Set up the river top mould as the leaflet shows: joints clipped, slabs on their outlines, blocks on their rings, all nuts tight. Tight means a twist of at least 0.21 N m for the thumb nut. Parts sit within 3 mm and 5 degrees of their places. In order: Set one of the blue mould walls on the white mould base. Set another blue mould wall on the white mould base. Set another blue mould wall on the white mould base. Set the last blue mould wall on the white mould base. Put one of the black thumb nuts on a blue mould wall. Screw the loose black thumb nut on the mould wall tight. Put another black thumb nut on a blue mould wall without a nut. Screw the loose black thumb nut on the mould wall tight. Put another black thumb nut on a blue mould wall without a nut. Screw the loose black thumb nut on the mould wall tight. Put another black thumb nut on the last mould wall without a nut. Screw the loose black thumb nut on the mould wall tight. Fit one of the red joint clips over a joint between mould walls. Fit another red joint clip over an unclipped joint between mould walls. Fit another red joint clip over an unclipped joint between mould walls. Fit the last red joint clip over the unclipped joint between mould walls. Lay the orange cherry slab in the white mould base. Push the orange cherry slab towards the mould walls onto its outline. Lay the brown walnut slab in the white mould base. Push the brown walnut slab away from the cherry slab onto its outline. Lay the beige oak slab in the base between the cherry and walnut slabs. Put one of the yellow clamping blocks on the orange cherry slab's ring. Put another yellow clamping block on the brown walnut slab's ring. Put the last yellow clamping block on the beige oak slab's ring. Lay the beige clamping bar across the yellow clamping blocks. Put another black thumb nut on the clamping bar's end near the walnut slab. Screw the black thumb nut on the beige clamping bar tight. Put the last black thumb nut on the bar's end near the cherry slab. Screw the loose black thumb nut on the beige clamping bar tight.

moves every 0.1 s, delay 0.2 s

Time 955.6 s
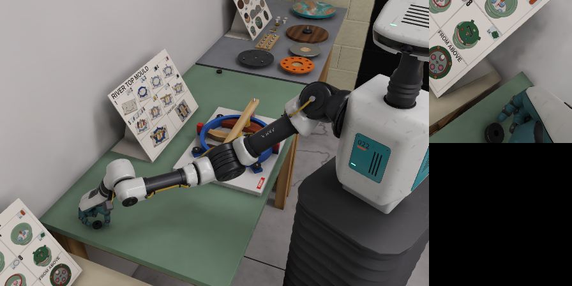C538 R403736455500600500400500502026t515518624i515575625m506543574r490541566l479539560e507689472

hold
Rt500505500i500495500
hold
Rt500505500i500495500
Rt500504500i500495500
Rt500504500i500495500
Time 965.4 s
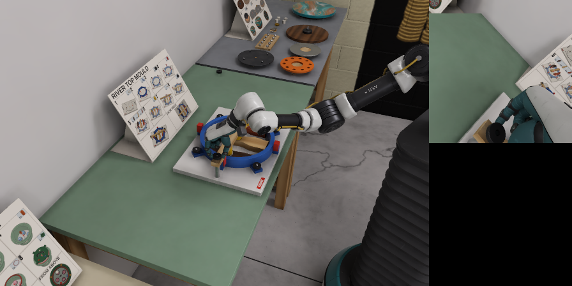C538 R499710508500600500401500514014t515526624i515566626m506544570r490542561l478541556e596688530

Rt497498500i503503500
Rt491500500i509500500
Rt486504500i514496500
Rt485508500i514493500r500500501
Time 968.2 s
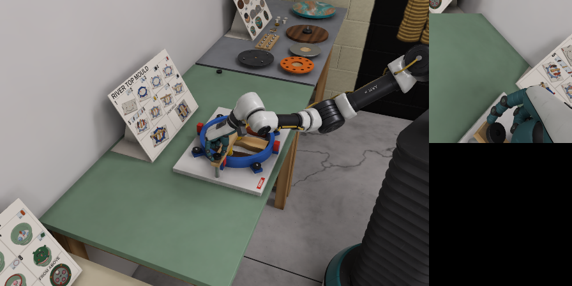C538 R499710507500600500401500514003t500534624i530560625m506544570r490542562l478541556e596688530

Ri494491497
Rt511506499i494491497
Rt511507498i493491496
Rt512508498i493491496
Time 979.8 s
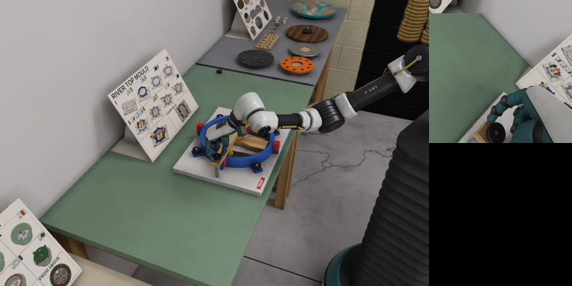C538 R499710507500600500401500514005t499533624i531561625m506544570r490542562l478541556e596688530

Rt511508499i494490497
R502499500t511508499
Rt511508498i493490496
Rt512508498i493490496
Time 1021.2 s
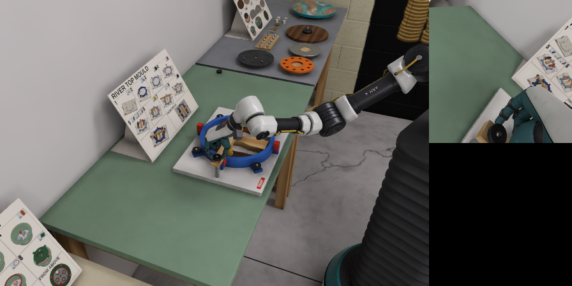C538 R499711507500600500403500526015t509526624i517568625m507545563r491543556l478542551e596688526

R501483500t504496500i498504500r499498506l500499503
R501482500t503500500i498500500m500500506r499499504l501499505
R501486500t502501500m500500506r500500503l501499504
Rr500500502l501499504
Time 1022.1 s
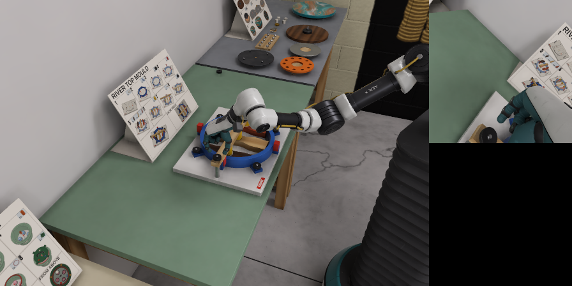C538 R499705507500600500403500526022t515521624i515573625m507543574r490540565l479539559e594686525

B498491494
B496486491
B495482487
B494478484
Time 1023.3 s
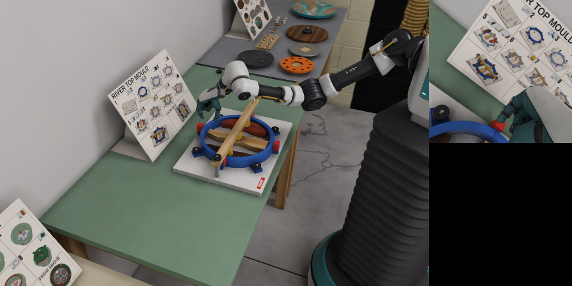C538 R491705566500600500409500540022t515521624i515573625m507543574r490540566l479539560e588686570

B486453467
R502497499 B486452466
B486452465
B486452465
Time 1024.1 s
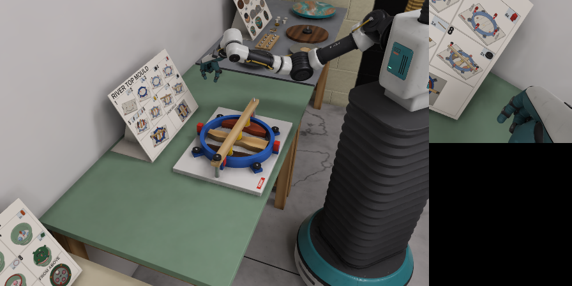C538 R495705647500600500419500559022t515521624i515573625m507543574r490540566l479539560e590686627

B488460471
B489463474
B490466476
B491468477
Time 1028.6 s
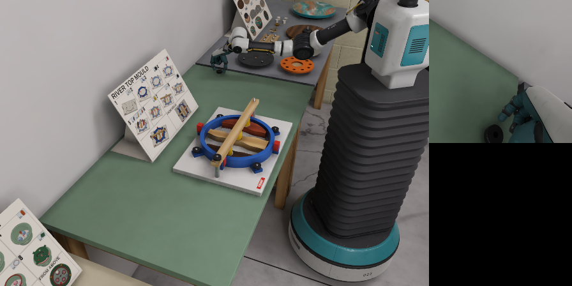C538 R504735712500600500415500552026t515518624i515575625m507544574r490540566l479539560e602688674

R501500499
hold
hold
hold
Rt500505500i500495500
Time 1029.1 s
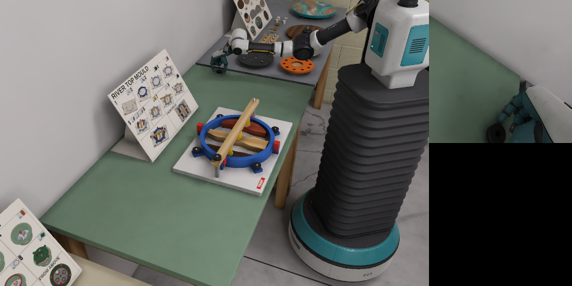C538 R504736712500600500415500552026t515518624i515575625m507544574r490540566l479539560e602688674

hold
Ri500494500
Rt500504500i500494500
Ri500494500
Rt500504500i500494500
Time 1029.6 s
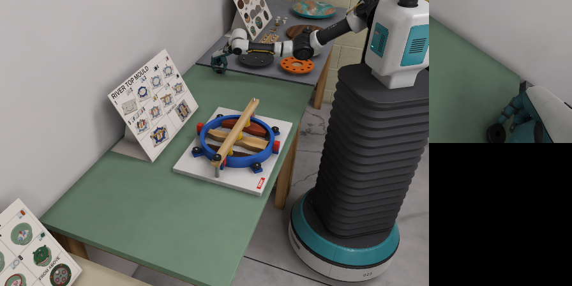C538 R504736712500600500415500552017t515524624i515569626m507544574r490540566l479539560e601688673

Rt500504500i500494500
Rt500504500
Rt501504499i501493498
Rt501509497i502488496m500500497r500500498l500500498
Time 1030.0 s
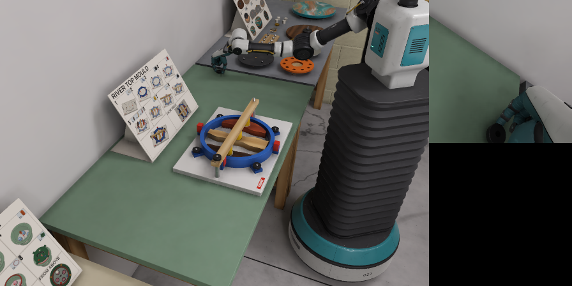C538 R504736712500600500415500552014t515526625i515566626m507544574r490540566l479539560e602688674

Rt501514496i502485495r500500497l501500497
Rt501515496m500500497
R502492499m500500497r500500497l501501497
R502481499m500500497r500500497
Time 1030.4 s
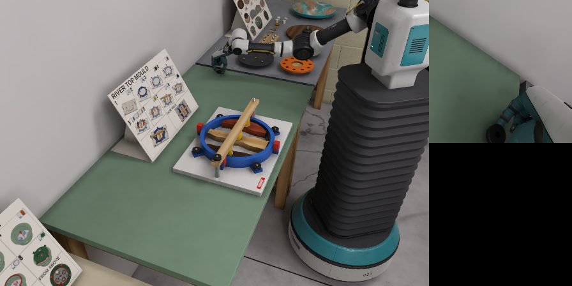C538 R504736712500600500415500552012t515526624i515563625m507544571r490540563l479539557e602688674

R501466500m500500497l500500498
R501453500m500500497r500500497l500500498
R501446499
R502444497499499500500m500500497r500501497l500501498
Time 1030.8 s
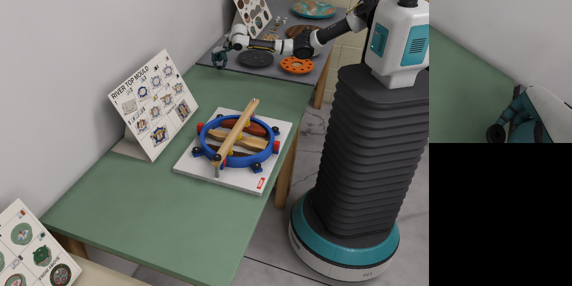C538 R504726712500600500415500552012t515526624i515564625m507544567r490540560l479540554e602687676

R506448490499494500500
R513454480500487500500
R520467469500481500500m499501498r500501499l500501498
R525481462500477500500
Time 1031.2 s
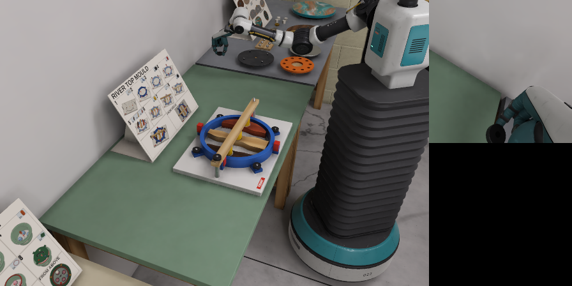C538 R506706708500600500411500546012t515526624i515564625m507544564r490541557l479541552e603684681

R524493463499478499500
R521498468499481499500r499501499
R513499479499487500500
R507500489
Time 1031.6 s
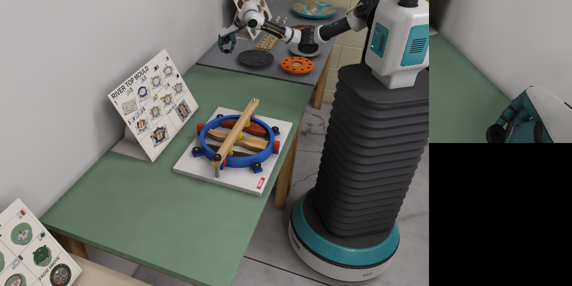C538 R514701695500600500402500519013t515526624i515564625m506545563r490542556l478541551e611687688

hold
hold
R501498499
hold
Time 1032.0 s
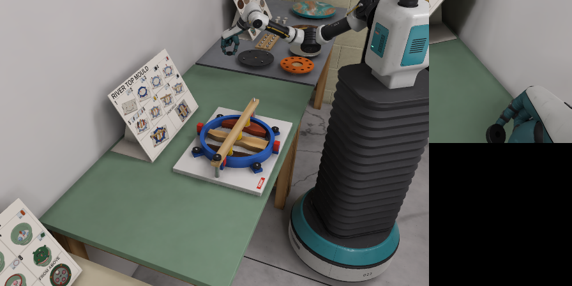C538 R516702693500600500401500514013t515526624i515564625m506545563r490542556l478542551e613687689

B498506504
B494516511
B489527519
B485536526
B481544531
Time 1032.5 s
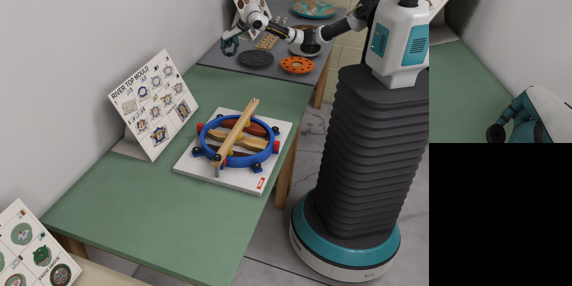C538 R516703687500600499401500512013t515526624i515564625m506545563r490542556l478542551e614687682

B479550535
B477553537
B476555539
B478552537
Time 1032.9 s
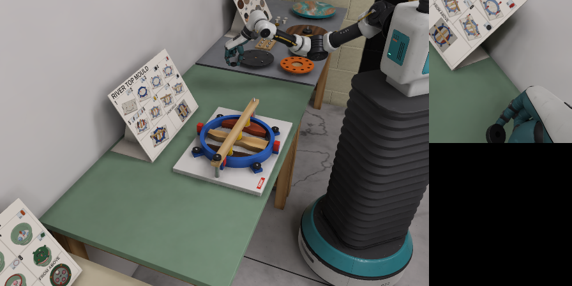C538 R521702654500600500400500502013t515526624i515564625m506545563r490542556l478542551e619687659

B480547534
B483541529
B486532523
B491523516
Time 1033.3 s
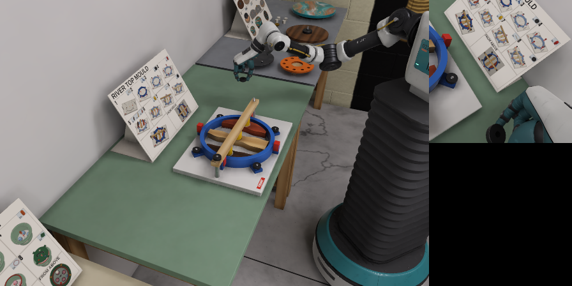C538 R531701616500600500400500491013t515526624i515564625m506545563r490542556l478542551e626687635

B496511508
hold
hold
hold
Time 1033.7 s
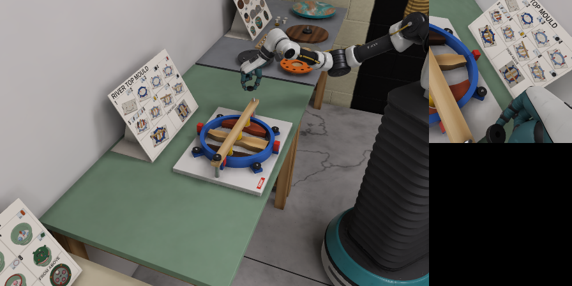C538 R534702606500600500401500488013t515526624i515564625m506545563r490542556l478542551e629687629

hold
hold
hold
hold
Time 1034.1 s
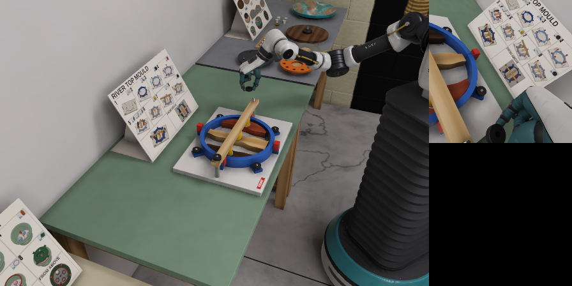C538 R533702607500600499401500488013t515526624i515564625m506545563r490542556l478542551e629687628

hold
hold
hold
R508498493
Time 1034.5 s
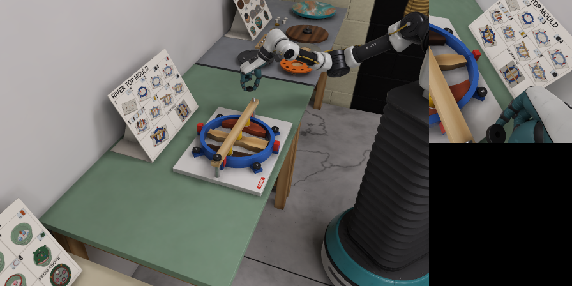C538 R533702606500600499401500488013t515526624i515564625m506545563r490542556l478542551e629687628

R514499486
R516505485
R512509490
R507508495
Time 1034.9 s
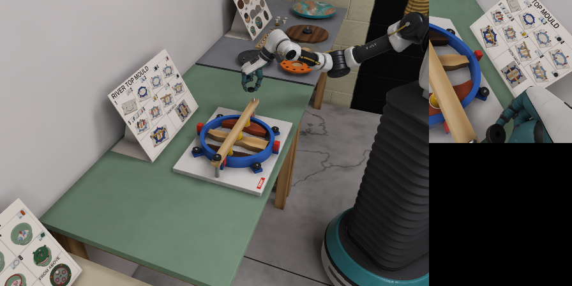C538 R537703603500600500401500488013t515526624i515564625m506545563r490542556l478542551e631689628

hold
R501499499
hold
hold
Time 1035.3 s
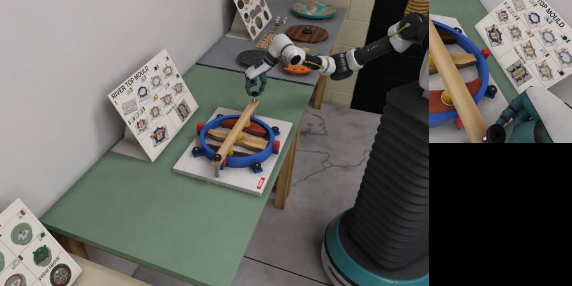C538 R539705602500600500401500488013t515526624i515564625m506545563r490542556l478542551e632691628

R501499499501500500500
R501501499
R501503499
R501504499
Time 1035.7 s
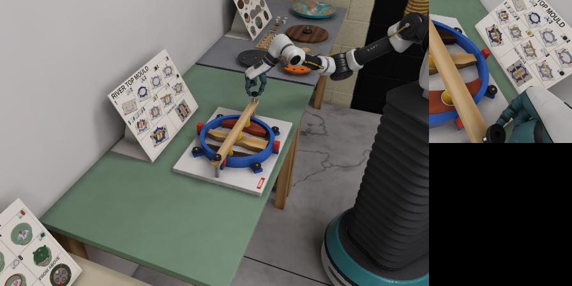C538 R538706601500600500401500488013t515526624i515564625m506545563r490542556l478542551e632691627

R501505499
R501505499
R502504499
R502504500
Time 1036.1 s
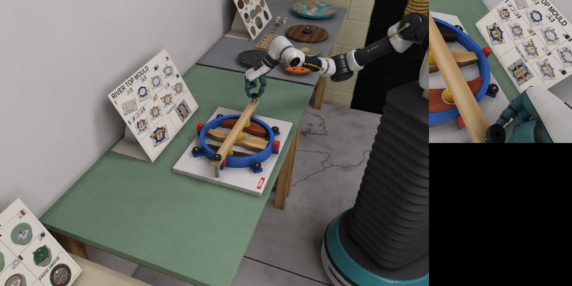C538 R538708601500600500401500488013t515526624i515564625m506545563r490542556l478542551e633692627

R502504500
hold
hold
Rt501513497
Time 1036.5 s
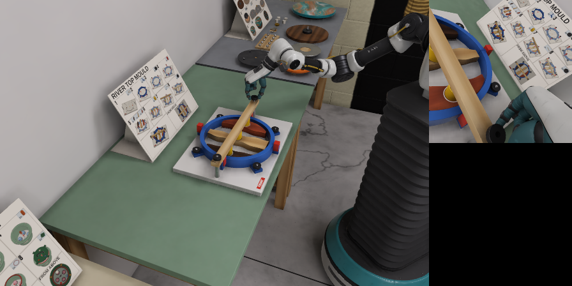C538 R538710601500600500401500488013t515526624i515564625m506545563r490542556l478542551e634693627

Rt501505499i501496499m500500501r500500501l500500501
Rt500495500i500505500m500500502r500499502l500499502
Rt498496500i502504500m500500503r500499503
Rt492498500i508502500m500500503l501499502
Rt486503500i513497500r500500502
Rt485507500i514493500m500500502l501500502
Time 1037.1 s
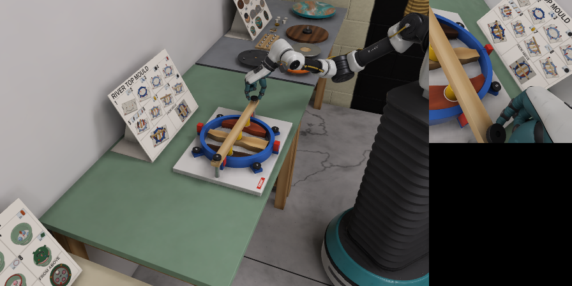C538 R539710601500600500401500488018t512523624i518568625m506545566r490541559l478540553e634693627

R501498499t491508500i509492500r500500502
Rt499510500i501491499m500500502
Rt507512499i494488497
Rt510512498i492487496
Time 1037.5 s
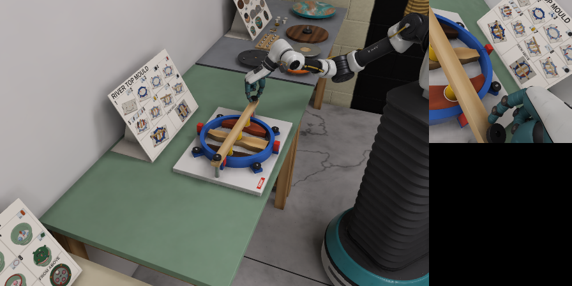C538 R539710601500600500401500488008t498529624i532561626m506545567r490541561l479540555e634693627

Rt511507499i494491497
Rl500500501
Rt511507499i494492496r500500501
Rt512508498i493492496m500500501
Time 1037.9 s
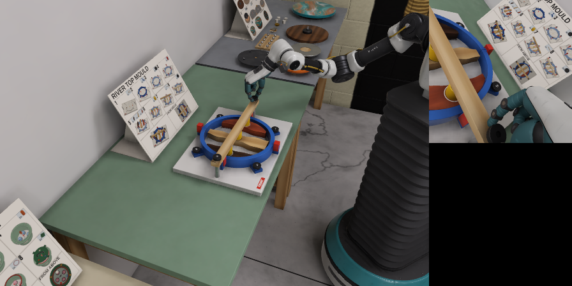C538 R538710601500600500401500488005t501532624i528558625m506545569r490541561l479540555e634693627

Rt513509498i493492496
Rt513510497i494491496
Rt512511497i494489496
Rt511513496
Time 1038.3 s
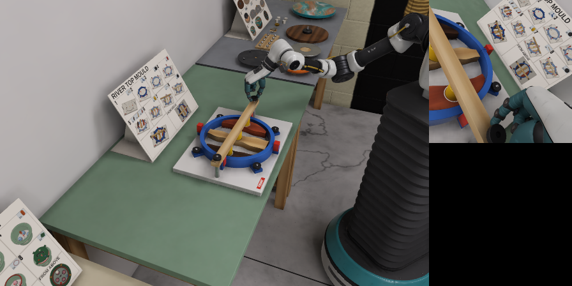C538 R538710601500600500401500488011t507528624i522562626m506545569r490541562l478540556e634693627

Ri497488496
Rt503499500i498501500
Rt502496500i499504500
Rt500496500i500504500
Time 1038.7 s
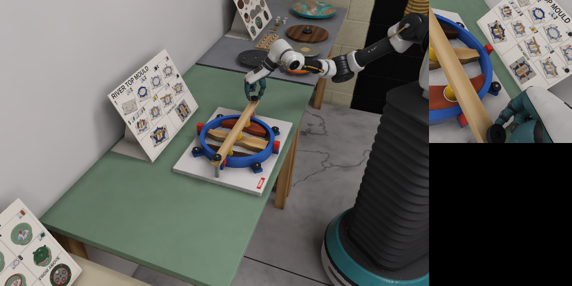C538 R538711601500600500401500488013t514526624i516564625m506545569r490541562l478540556e634693627

Rt495498500i505502500
Rt488502500i511499500
Rt485506500i515494500
Rt487508499i512493499
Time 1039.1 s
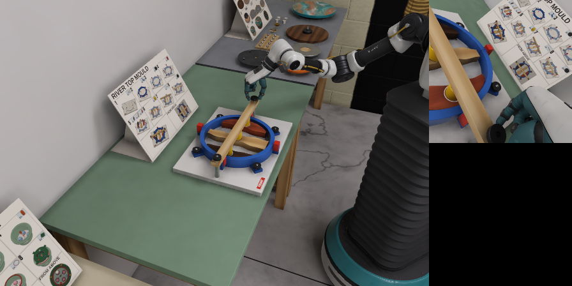C538 R539710601500600500401500488019t512522624i518568626m506545570r490541562l478540556e634693627

Rt496509499i504492499
Rt505511499i497490498
Rt510513499i493487497
Rt511508500i493490497
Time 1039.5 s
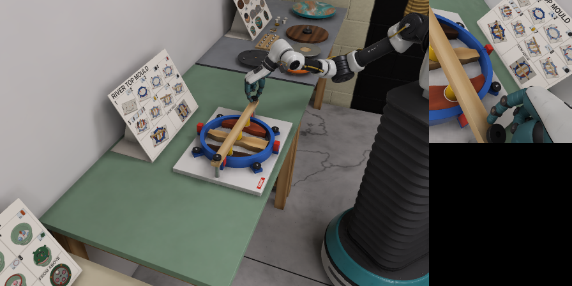C538 R538710601500600500401500488004t499532624i531558625m506545570r490541562l478540556e634693627

Rt511508500
Rt511508499i494491496
Rt512508498i494491496
Rt512509498i493491496
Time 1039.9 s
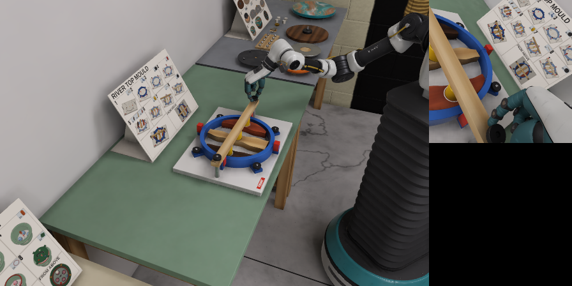C538 R538710601500600500401500488005t501531624i528559626m506545570r490541562l478540556e634693627

Rt513509497i493491496
Rt513511497i494490496
Rt512512497i495489496
Rt511513496
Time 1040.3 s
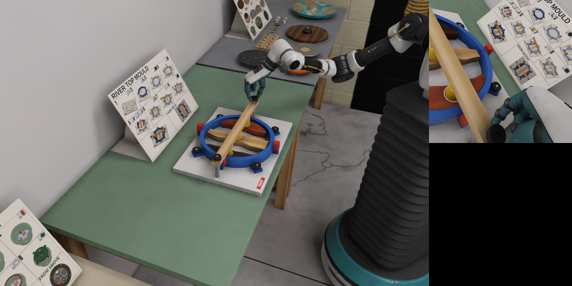C538 R538710601500600500401500488011t507527624i522563626m506545570r490541562l478540556e634693627

Rt505500499i497500499
Rt503498499i498503499
Rt501497500i499504500
R501498499t497498500i502503500
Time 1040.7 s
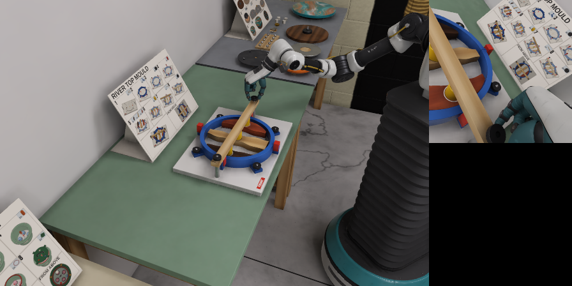C538 R538710601500600500401500488015t514525624i516565625m506545570r490541562l478540556e634693627

Rt491500500i509500500
Rt486504500i514496500
Rt486507500i514493500
Rt492509500i507492500
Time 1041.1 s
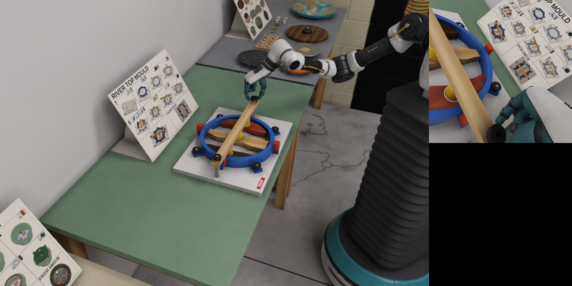C538 R538710601500600500401500488018t509523624i521568625m506545570r490541562l478540556e634693627

Rt501510500i499490499
Rt508512499i493488497
Rt510512498i493488496
Rt511508499i494491497
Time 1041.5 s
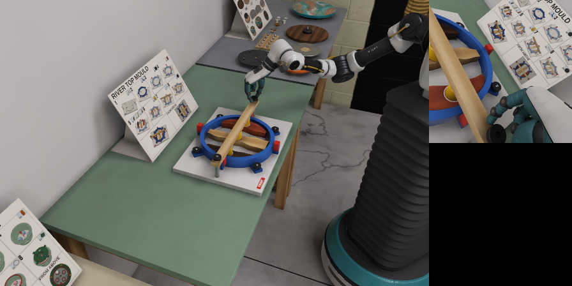C538 R538710601500600500401500488005t499532624i530558625m506545570r490541562l478540556e634693627

Rt511508499
Rt512508499i494491496
Rt512509498i493491496
Rt513509498i493491496
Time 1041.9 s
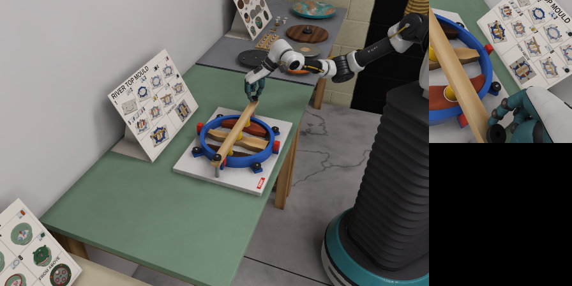C538 R538710601500600500401500488006t502531624i528559626m506545570r490541562l478540556e634693627

Rt513511497i493490496
Rt513512497i495489496
Rt512513496i496488496
Ri498488496
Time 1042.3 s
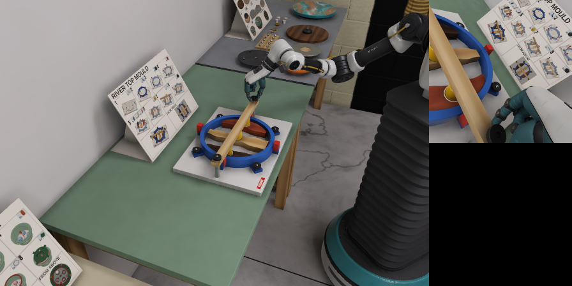C538 R538710601500600500401500488012t508526625i520563626m506545570r490541562l478540556e634693627

Rt504500499i497502499
Rt502497500i499505500
Rt500497500i501504500
Rt495499500i507501500
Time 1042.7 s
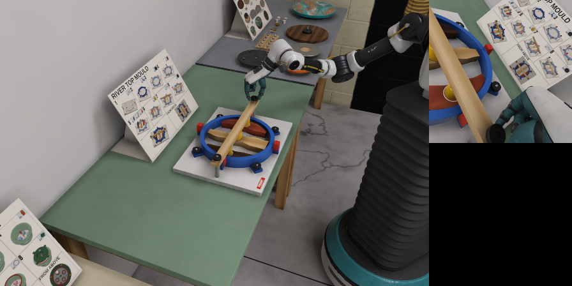C538 R538711602500600500401500488016t513524624i515565625m506545570r490541562l478540556e634693627

Rt488503500i512497500
Rt485507500i514493500
Rt489509500i510492500
Rt498510500i503492499
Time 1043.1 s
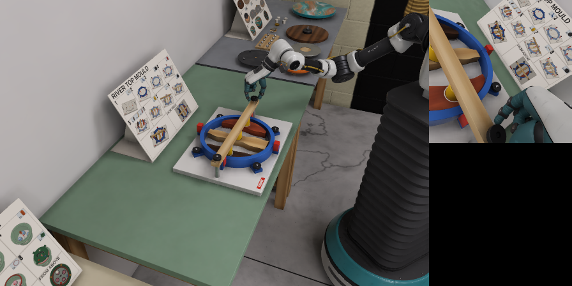C538 R538710601500600500401500488017t506523624i525566626m506545570r490541562l478540556e634693627

Rt506511499i496489497
Rt510513498i493488496
Rt511509499i493490497
Rt511508499
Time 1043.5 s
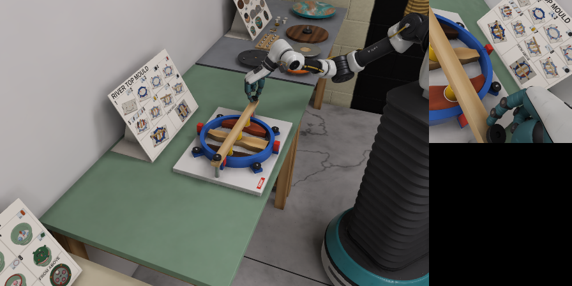C538 R538710601500600500401500488005t500532624i530558625m506545570r490541562l478540556e634693627

Rt511508499i493491497
Rt512509498i493491496
Rt513510498i493491496
Rt514511497i494490495
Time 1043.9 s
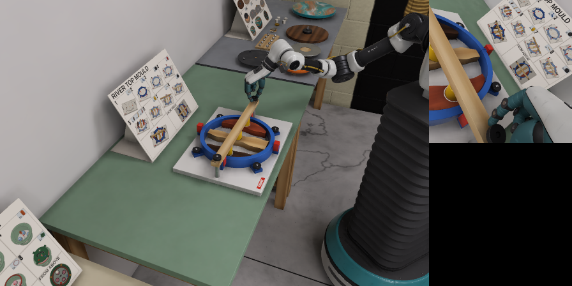C538 R538710601500600500401500488008t502529624i527560626m506545570r490541562l478540556e634693627

Rt513512497i494489496
Rt511514496i495488496
Rt509514496
Rt503500499i498500499
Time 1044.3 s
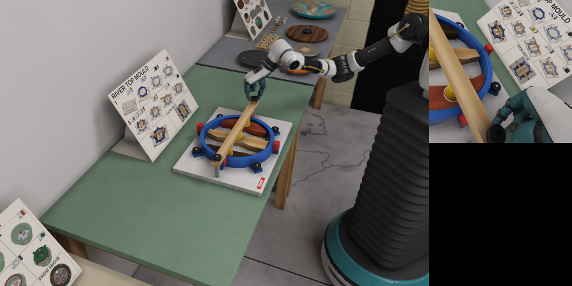C538 R538711601500600500401500488013t511526625i519564626m506545570r490541562l478540556e634693627

Rt500497499i499503499
Rt500496500i500504500
Rt496498500i504503500
Rt490501500i510500500
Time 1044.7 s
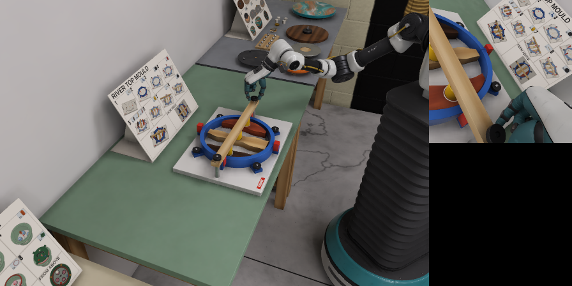C538 R538710601500600500401500488018t515523624i515567625m506545570r490541562l478540556e634693627

Rt485506500i514495500
Rt486508500i513492500
Rt494509500i506492500
Rt503511499i498490498
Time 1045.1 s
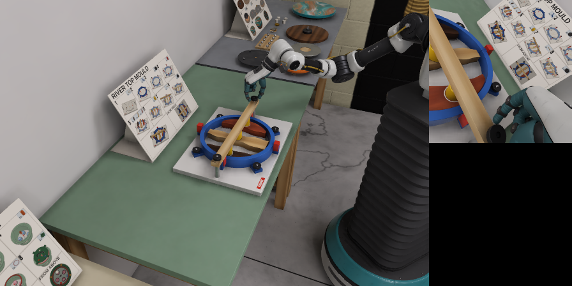C538 R538710601500600500401500488015t502525624i528565625m506545570r490541562l478540556e634693627

Rt509513499i493488497
Rt512509499
Ri494491497
Rt511507499
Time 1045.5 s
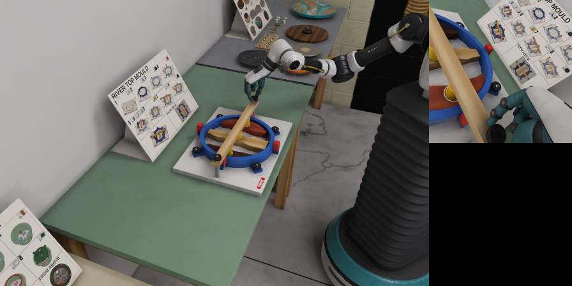C538 R538710601500600500401500488003t500533624i529557625m506545570r490541562l478540556e634693627

Rt511508498i493491496
Rt512509498i493491496
Rt512510497i493491496
Rt512511497i494490496
